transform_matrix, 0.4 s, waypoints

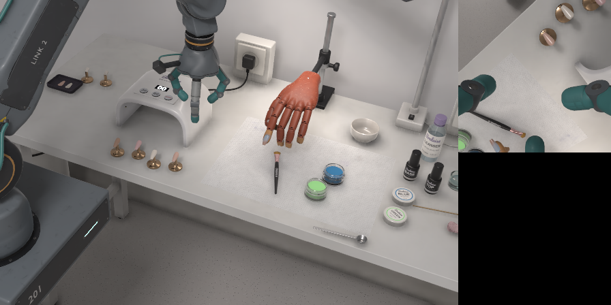R 231 478 189, -1 0 -100, -35 94 0, 60, tips 0 -47 146, 29 17 136, -29 17 136. Camera 705 -564 968, -28 73 -62, 92 39 5
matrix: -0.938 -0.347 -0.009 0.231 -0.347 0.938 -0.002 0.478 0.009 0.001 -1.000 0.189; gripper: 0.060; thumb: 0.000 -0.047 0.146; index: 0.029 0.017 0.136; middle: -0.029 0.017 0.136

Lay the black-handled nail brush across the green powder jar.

matrix: -0.857 -0.515 0.002 0.323 -0.515 0.857 -0.002 0.468 -0.001 -0.002 -1.000 0.155; gripper: 0.030; thumb: 0.000 -0.027 0.133; index: 0.019 0.011 0.133; middle: -0.019 0.011 0.133
